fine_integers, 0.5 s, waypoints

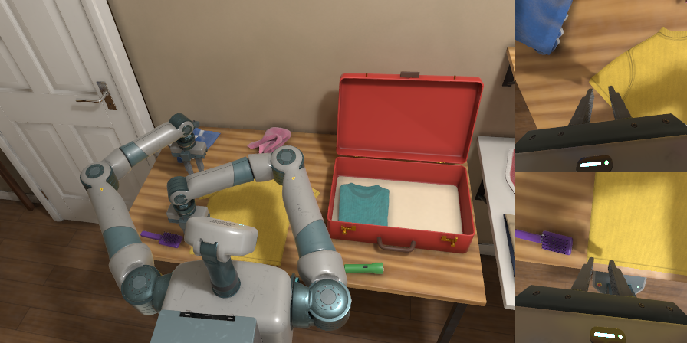R 378 219 826, -1 -1 -100, -8 -100 1, 36. L 685 297 825, 0 0 -100, -7 -100 0, 36. Base. Camera -439 -251 2050, 67 18 -72, 14 -98 -11
37789,21909,82554,31331,-1188,-118,3560,68502,29679,82513,31363,-1104,30,3624,0,0,0

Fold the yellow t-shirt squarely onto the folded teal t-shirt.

37420,23770,77992,31377,-1186,3,3560,69532,29748,78029,31350,-1242,7,3624,1,0,0
